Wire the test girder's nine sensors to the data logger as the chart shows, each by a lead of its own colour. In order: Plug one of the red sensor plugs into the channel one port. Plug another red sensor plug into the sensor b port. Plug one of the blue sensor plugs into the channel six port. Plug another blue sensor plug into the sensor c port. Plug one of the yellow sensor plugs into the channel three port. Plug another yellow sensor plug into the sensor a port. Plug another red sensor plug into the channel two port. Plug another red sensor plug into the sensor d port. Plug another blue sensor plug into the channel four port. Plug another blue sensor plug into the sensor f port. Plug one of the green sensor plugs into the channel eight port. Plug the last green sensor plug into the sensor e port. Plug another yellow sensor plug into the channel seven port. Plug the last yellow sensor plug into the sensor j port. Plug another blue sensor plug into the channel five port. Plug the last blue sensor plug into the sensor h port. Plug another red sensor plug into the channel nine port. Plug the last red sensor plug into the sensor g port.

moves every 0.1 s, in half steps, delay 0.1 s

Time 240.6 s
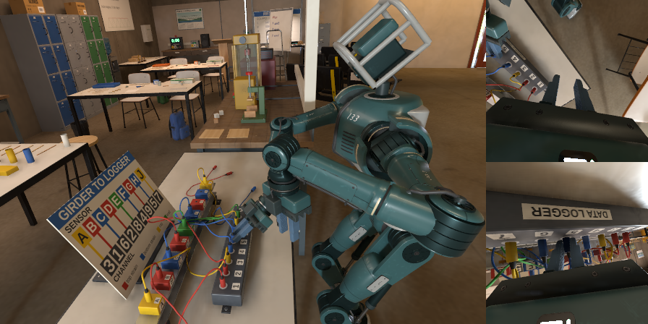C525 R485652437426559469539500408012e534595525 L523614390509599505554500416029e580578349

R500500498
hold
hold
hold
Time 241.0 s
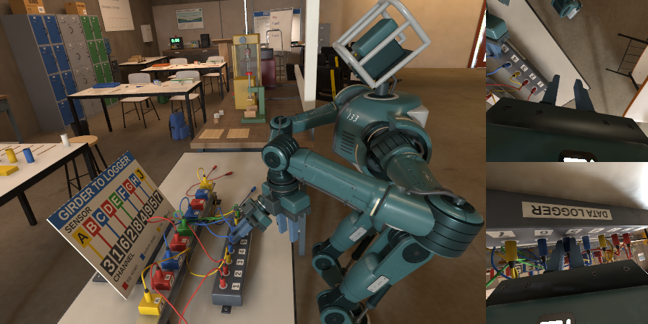C525 R485652437427562469539500408012e534593524 L523614390509599505554500416029e580578349

hold
R500498498
hold
hold
R500498498500500500516
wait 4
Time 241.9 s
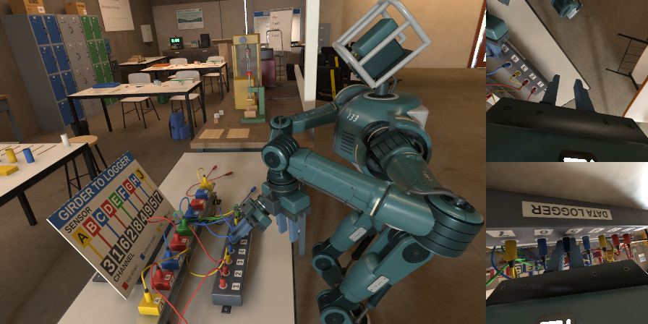C525 R485652437428562470539501408012e534593524 L522614390509599505554500416029e580578349

hold
R500500502
hold
R506492503
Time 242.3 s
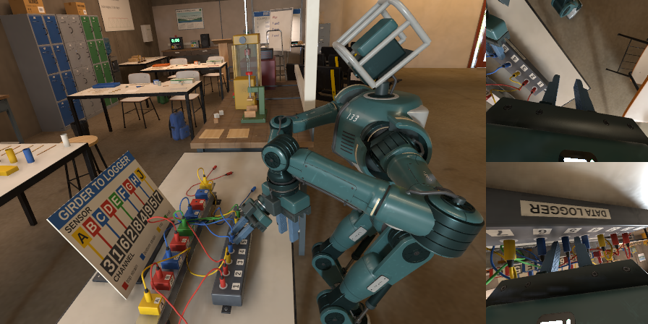C525 R485652436428562469539500408028e534593524 L523614390509599505554500416029e580578349

R517478508
R530452514
R543420518e490448530
R542400529500502498500e491434536 Le500500500
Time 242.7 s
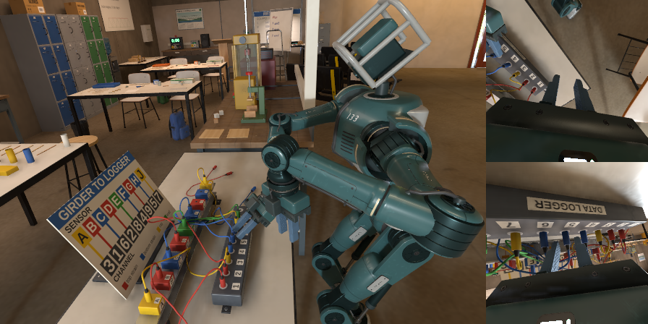C525 R489646438428562469539500408028e533590527 L522614390509599505554500416029e580578349

R532396544501508494500e494432541 Le498500500
R528418569504516487500e498442547 L499502510500498500500
R533452596506524483500e500458563 L496506529502494498500
R540476616507528479500e504472570 L490512560505488493500
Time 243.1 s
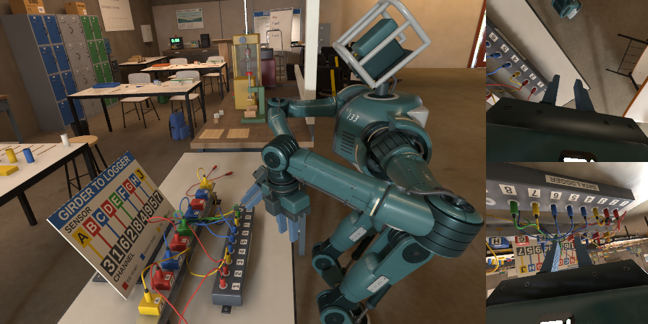C525 R496628446428564473536500407028e531576537 L523614390509599505555500416029e579578349

R541488622507528477500e507484580 L487520595507480491500
R543494621505528475500e512490585 L483526615509476489500
R543494621503530475500e518488584 L483528625513474488500e424454537
R543494623503530477500e524492590 L483528629513472490500
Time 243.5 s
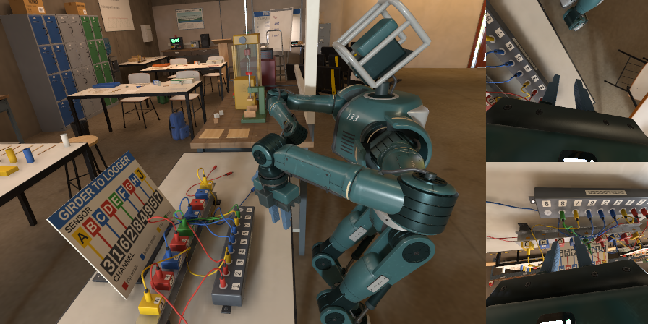C525 R506622474437577491514500401028e533572554 L520618409514598511566499424029e568567354

R543494621503530475500e531496593 L483528629513474490500
R543494621501530476500e541494593 L481526630515474490500
R543494621499528476500 L481526628515472492500
R543492621497528476500 L481526628515472492500
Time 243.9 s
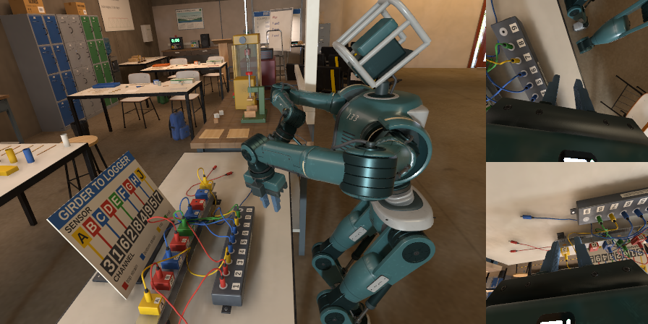C525 R514621497449586502495500400028e540570574 L516623434518596521578499437029e550560366

R543492623496530474500 L481526630517472494500e431496570
R543494621496530474500 L481526628517474494500e437502571
R545494621495528476500 L481526628515474494500e442506577
R545492621493528477500 L479526628516472496500e446512580
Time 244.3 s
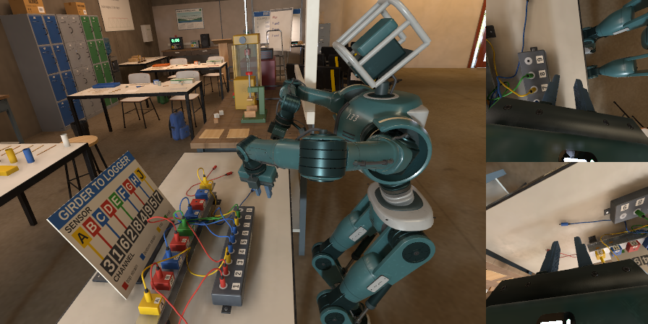C525 R525619527468594509471500404028e557571596 L512630465518591537590499456029e535559381

R543492621491530477500 L479526628518472496500e453514581
R543492621491530477500 L481526628518472496500
R543494621491528479500 L481526628518472498500
R543492619489528479500 L481532624518474500500
